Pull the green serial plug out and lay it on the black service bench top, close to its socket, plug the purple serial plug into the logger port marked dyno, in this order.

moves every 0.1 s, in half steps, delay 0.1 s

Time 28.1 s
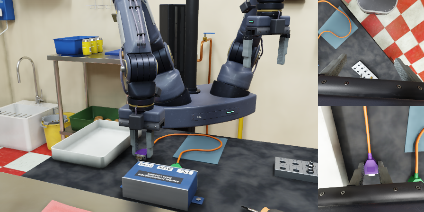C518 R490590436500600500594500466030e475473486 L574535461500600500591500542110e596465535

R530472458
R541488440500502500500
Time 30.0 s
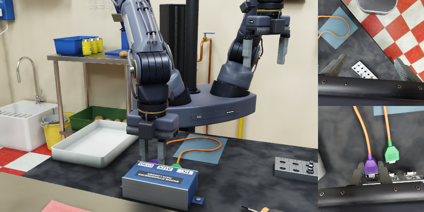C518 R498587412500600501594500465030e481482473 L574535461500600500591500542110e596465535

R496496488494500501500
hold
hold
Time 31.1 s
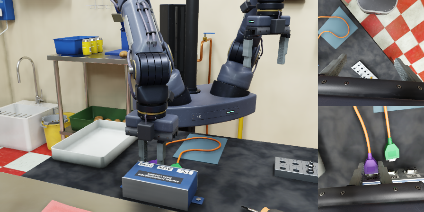C518 R497587411500600501593501465030e481483472 L574535461500600500591500542110e596465535

R501496502497500499500e491496505
R504496507499500498500e496496505
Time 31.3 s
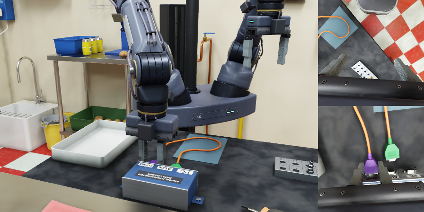C518 R497587411500600500594501465030e480482472 L574535461500600500591500542110e596465535

R504496507
R504496507
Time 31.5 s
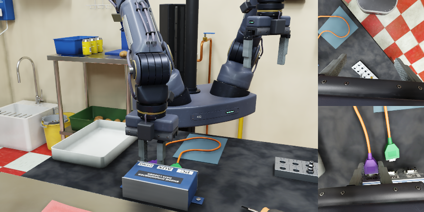C518 R497587411500600500593500465030e480482473 L574535460500600501591500542110e596465535

L500498504
hold
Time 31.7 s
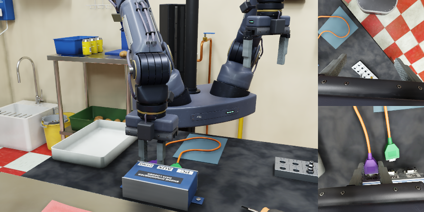C518 R497587411500600500593500465030e480482473 L574535461500600500591500542110e596465535

L502498504
R503496505 L502498504
R501496502500500500518
hold
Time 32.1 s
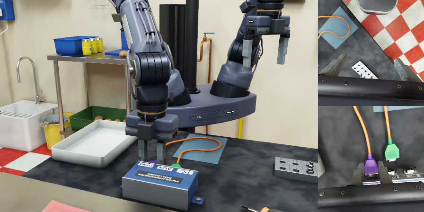C518 R497587411500600500593500465030e480482473 L574535461500600500591500542110e596465535

hold
hold
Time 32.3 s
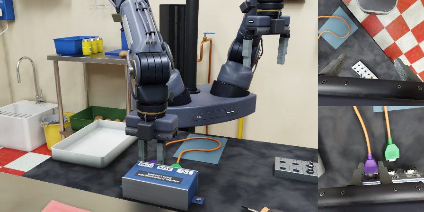C518 R497587411500600500593500465035e480482473 L574535461500600500591500542110e596465535

hold
hold
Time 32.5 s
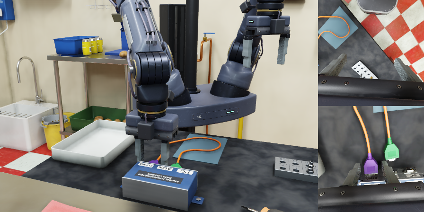C518 R497587411500600500593500465048e480482473 L574535461500600500591500542110e596465535

R501496502
R501480502 L502498504
R502460504500500500540
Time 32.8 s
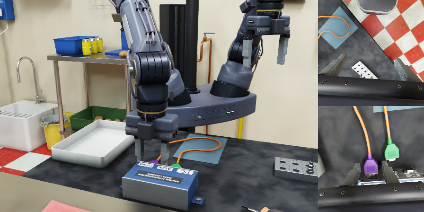C518 R497586411500600500593500464048e480482473 L574535461500600500591500542110e596465535

R504440507500500500540
R505428513500500500540
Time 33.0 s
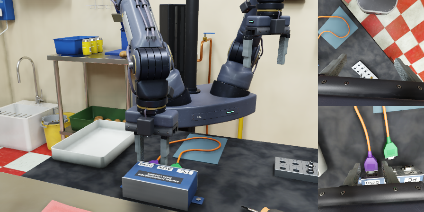C518 R497582411500600500593500465048e479479476 L574535461500600500591500542110e596465535

R505420518500500500540
R507418521500500500540
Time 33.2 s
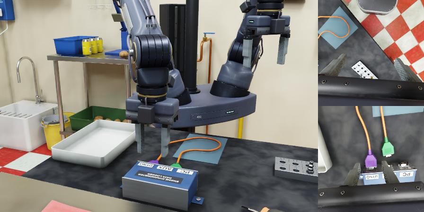C518 R498574413500600500593500464057e479476480 L574535461500600500591500542110e596465535

R507434519500500500540
R506448515500500500531 L501500502
